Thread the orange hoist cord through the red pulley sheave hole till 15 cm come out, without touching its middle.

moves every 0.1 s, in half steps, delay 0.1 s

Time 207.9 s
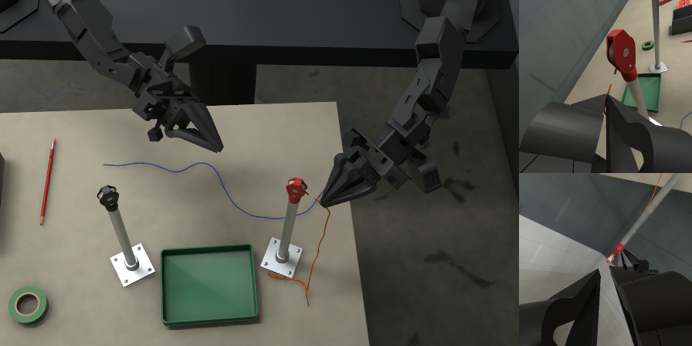C563 R498721368578504437538576553012 L535733348435546440473560575001

hold
hold
hold
hold
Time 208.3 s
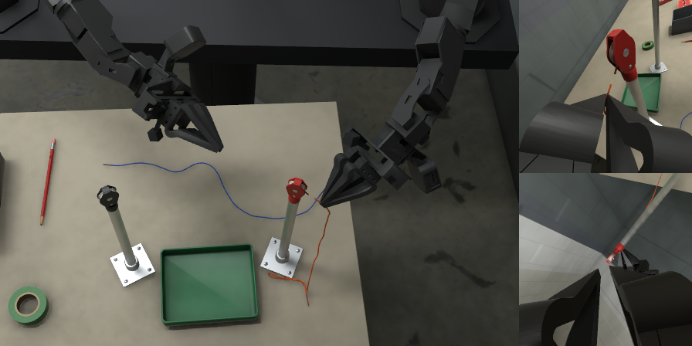C563 R498721368578504437538576553012 L535733348435546440473560575001

hold
hold
hold
hold
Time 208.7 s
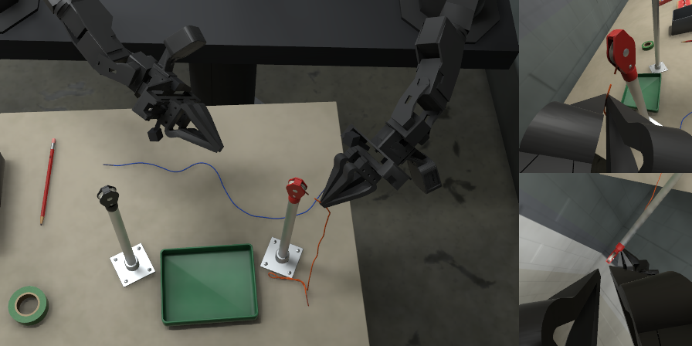C563 R498721368578504437538576553012 L535733348435546440473560575001

hold
hold
hold
hold
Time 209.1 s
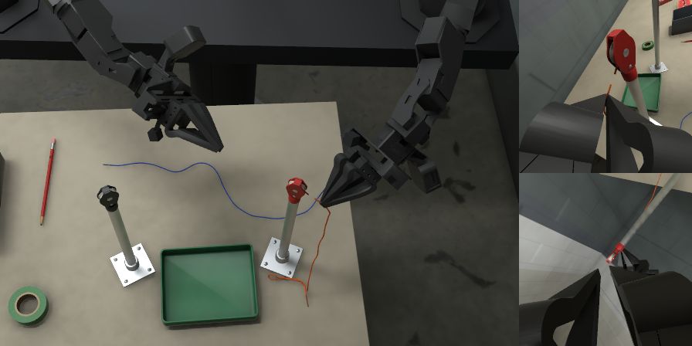C563 R498721368578504437538576553012 L535733348435546440473560575001

hold
hold
hold
hold
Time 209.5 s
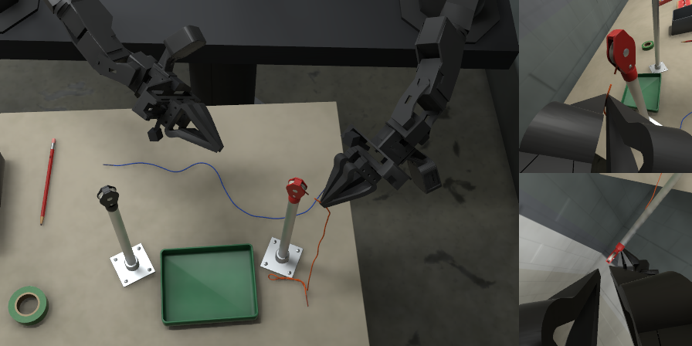C563 R498721368578504437538576553012 L535733348435546440473560575001

hold
hold
L525478487
hold
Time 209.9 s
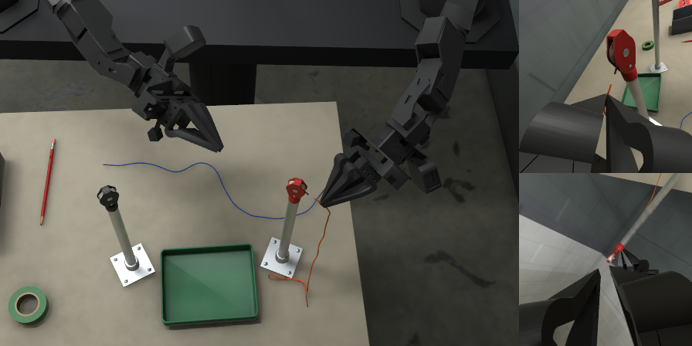C563 R498721368578504437538576553012 L535733348435546440473560575001

hold
hold
hold
hold
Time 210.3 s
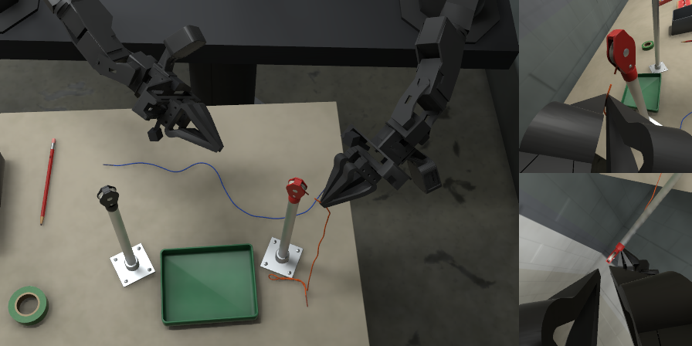C563 R498721368578504437538576553012 L535733348435546440473560575001

hold
hold
hold
hold
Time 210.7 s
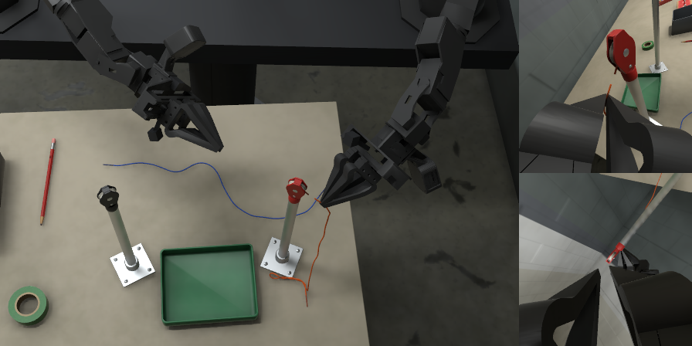C563 R498721368578504437538576553012 L535733348435546440473560575001

hold
hold
hold
hold
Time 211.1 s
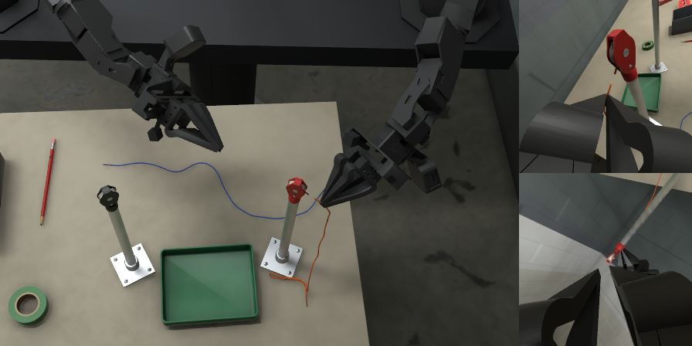C563 R498721368578504437538576553012 L535733348435546440473560575001

hold
hold
hold
hold
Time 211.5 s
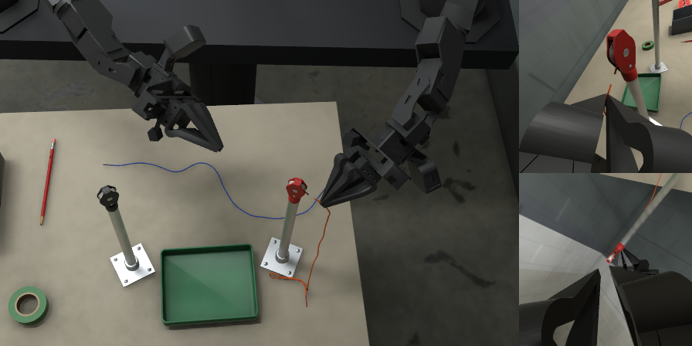C563 R498721368578504437538576553012 L535733348435546440473560575001

hold
hold
hold
hold
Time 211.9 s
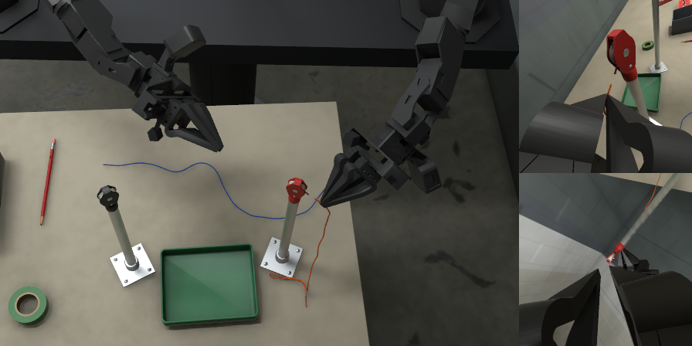C563 R498721368578504437538576553012 L535733348435546440473560575001

hold
hold
hold
hold
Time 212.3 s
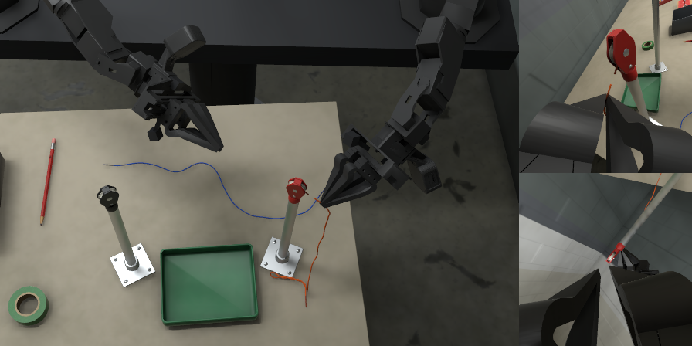C563 R498721368578504437538576553012 L535733348435546440473560575001

hold
hold
hold
hold
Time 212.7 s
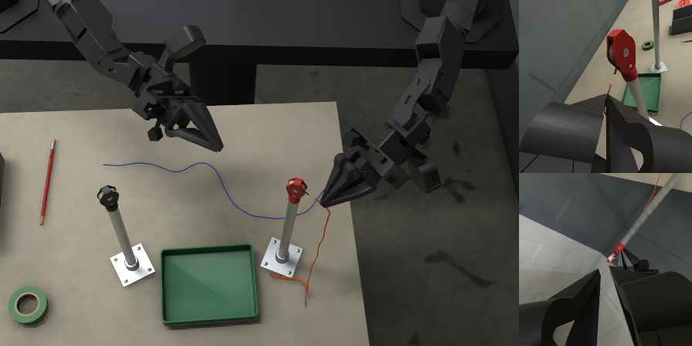C563 R498721368578504437538576553012 L535733348435546440473560575001

hold
hold
hold
hold
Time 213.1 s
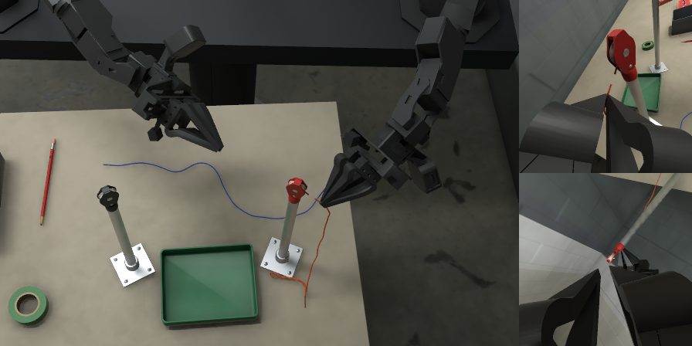C563 R498721368578504437538576553012 L535733348435546440473560575001

hold
hold
hold
hold
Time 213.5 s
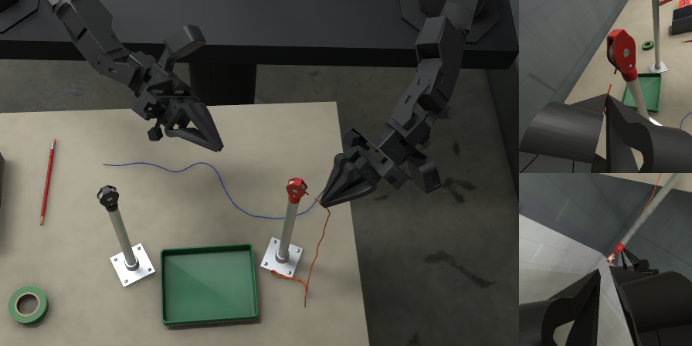C563 R498721368578504437538576553012 L535733348435546440473560575001

hold
hold
hold
hold
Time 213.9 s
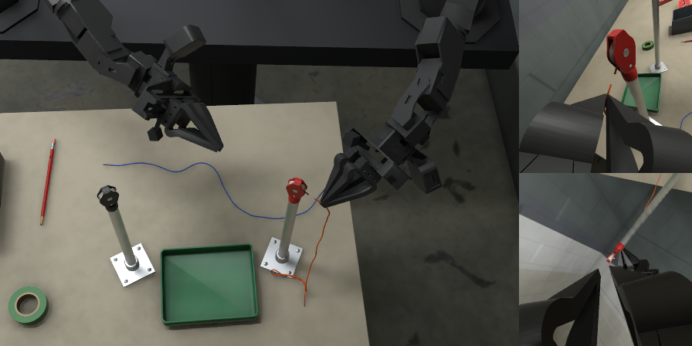C563 R498721368578504437538576553012 L535733348435546440473560575001

hold
hold
hold
hold
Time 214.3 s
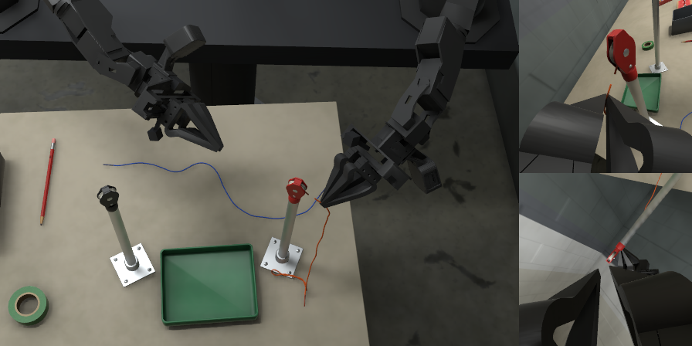C563 R498721368578504437538576553012 L535733348435546440473560575001

hold
hold
hold
hold
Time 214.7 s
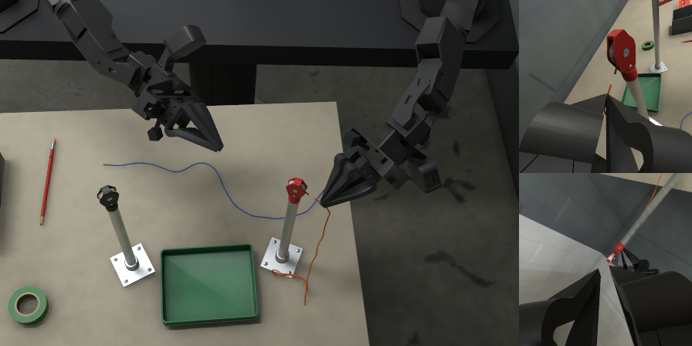C563 R498721368578504437538576553012 L535733348435546440473560575001

hold
hold
hold
hold
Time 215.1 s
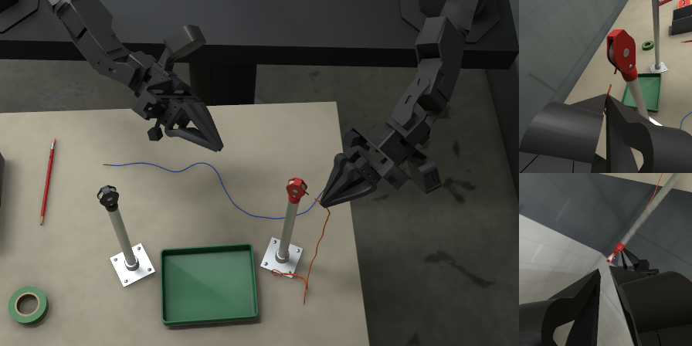C563 R498721368578504437538576553012 L535733348435546440473560575001

hold
hold
hold
hold
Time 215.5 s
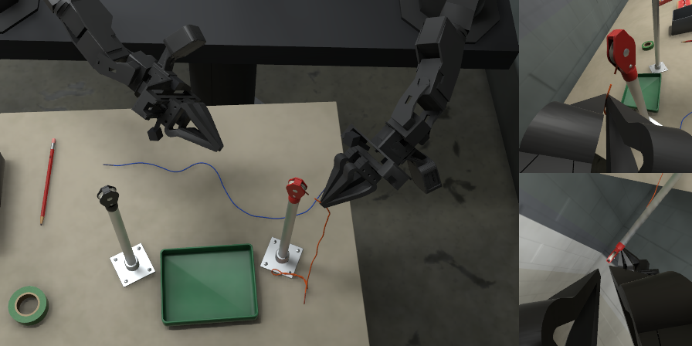C563 R498721368578504437538576553012 L535733348435546440473560575001

hold
hold
hold
hold
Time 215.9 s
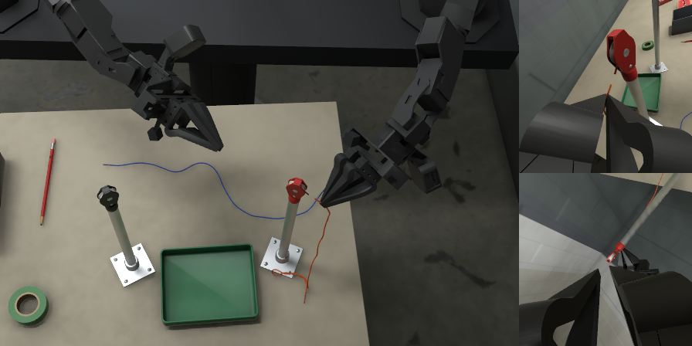C563 R498721368578504437538576553012 L535733348435546440473560575001

hold
hold
hold
hold
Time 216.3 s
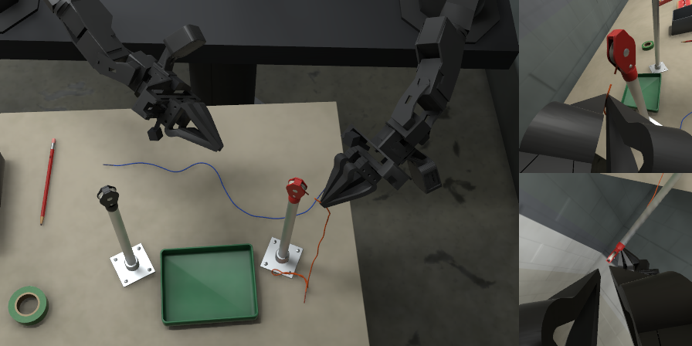C563 R498721368578504437538576553012 L535733348435546440473560575001

hold
hold
hold
hold
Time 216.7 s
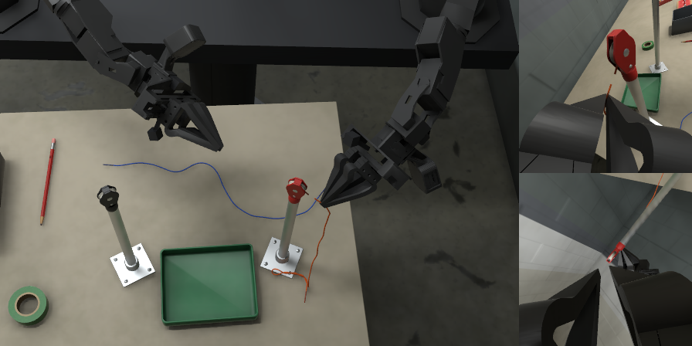C563 R498721368578504437538576553012 L535733348435546440473560575001

hold
hold
hold
hold
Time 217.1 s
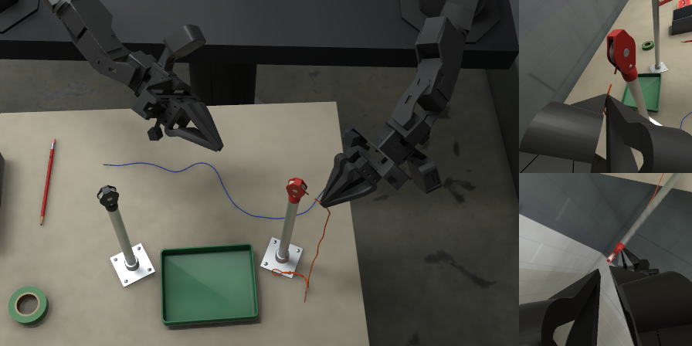C563 R498721368578504437539576553012 L535733348435546440473560575001

hold
hold
hold
hold
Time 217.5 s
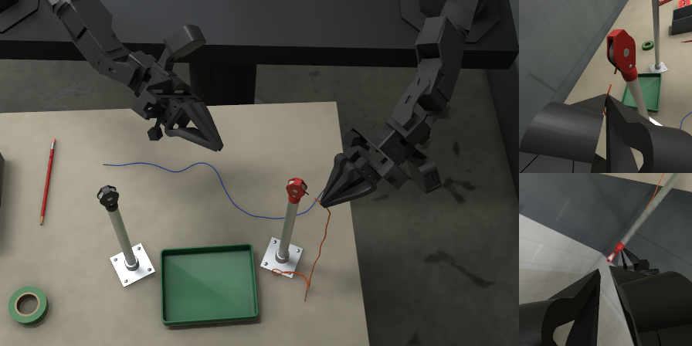C563 R498721368578504437539576553012 L535733348435546440473560575001

hold
hold
hold
hold
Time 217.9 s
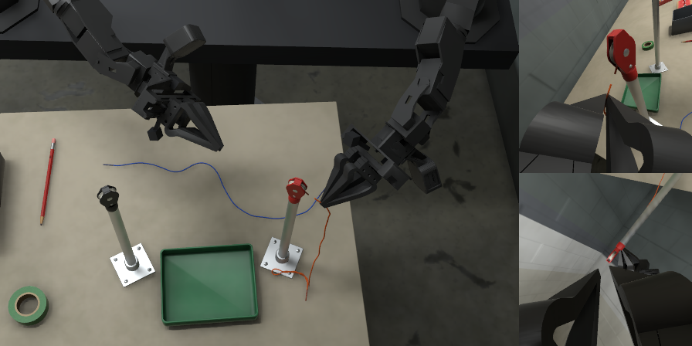C563 R498721368578504437539576553012 L535733348435546440473560575001

hold
hold
hold
hold
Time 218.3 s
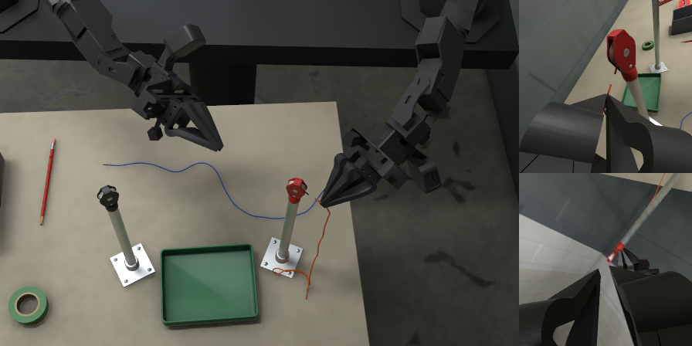C563 R498721368578504437539576553012 L535733348435546440473560575001

hold
hold
hold
hold
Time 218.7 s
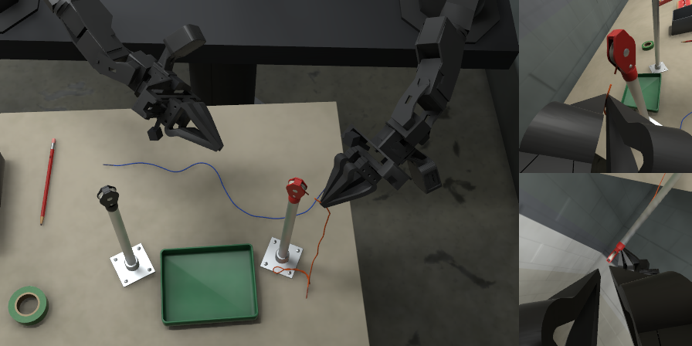C563 R498721368578504437539576553012 L535733348435546440473560575001

hold
hold
hold
hold
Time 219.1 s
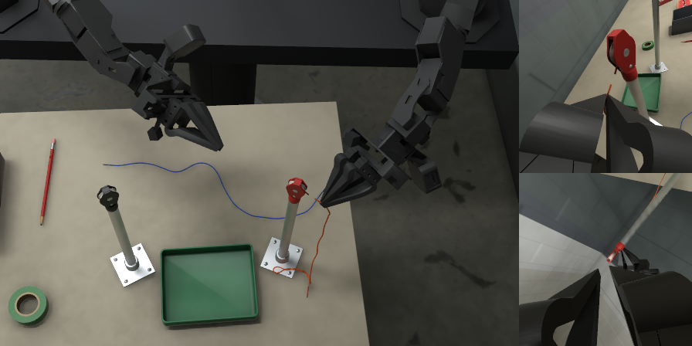C563 R498721369578504437539576553012 L535733348435546440473560575001

hold
hold
hold
hold
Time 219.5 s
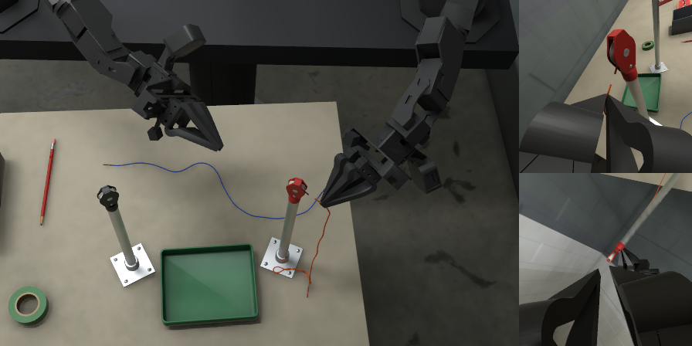C563 R498721369578504437539576553012 L535733348435546440473560575001

hold
hold
hold
hold
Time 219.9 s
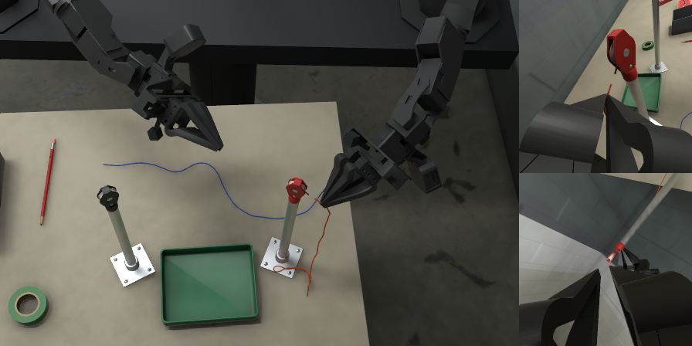C563 R498721369578504437539576553012 L535733348435546440473560575001

hold
hold
hold
hold
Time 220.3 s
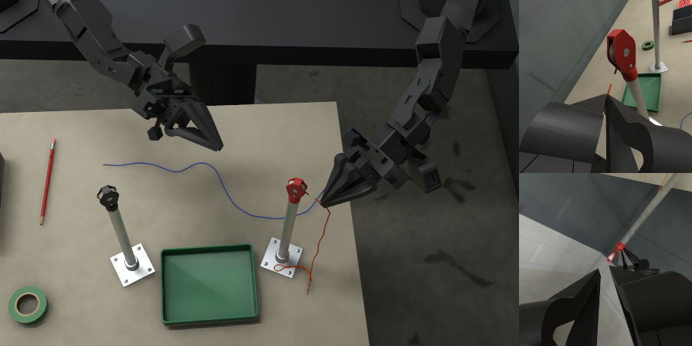C563 R498721369578504437539576553012 L535733348435546440473560575001

hold
hold
hold
hold
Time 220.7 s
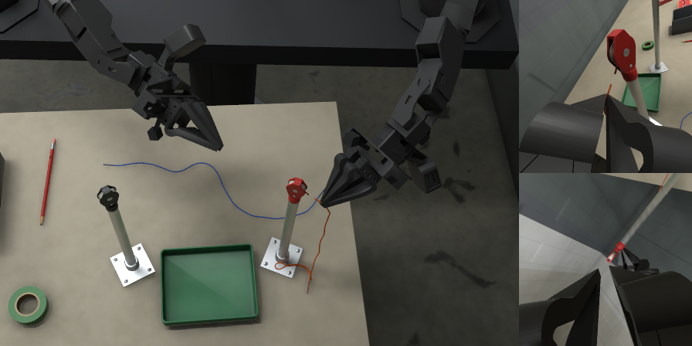C563 R498721369578504437539576553012 L535733348435546440473560575001

hold
hold
hold
hold
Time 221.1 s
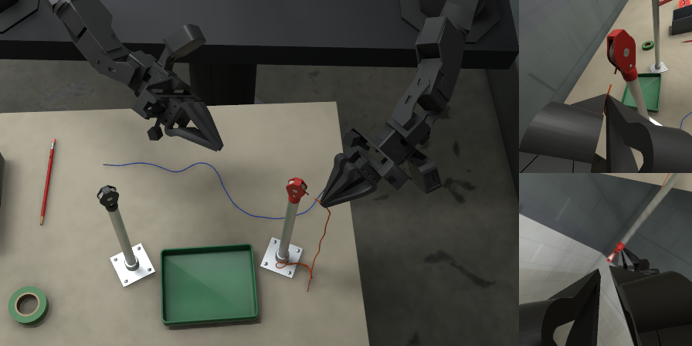C563 R498721369578504437539576553012 L535733348435546440473560575001

hold
hold
hold
hold
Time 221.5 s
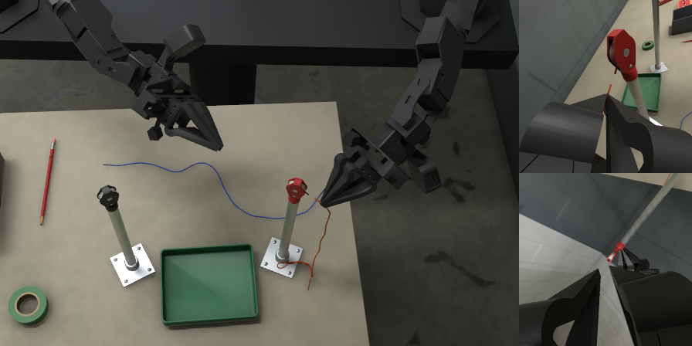C563 R498720369578504437539576553012 L535733348435546440473560575001

hold
hold
hold
hold
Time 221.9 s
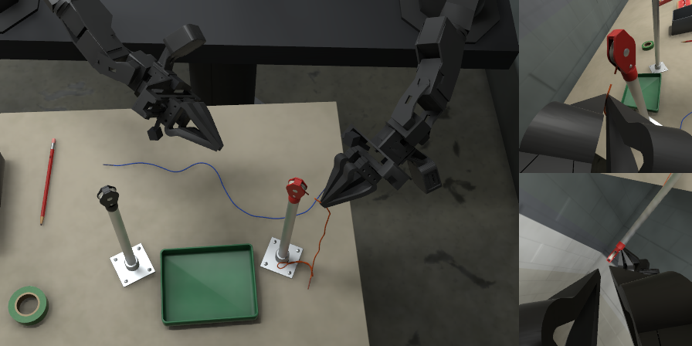C563 R498720369578504437539576553012 L535733348435546440473560575001

hold
hold
hold
hold
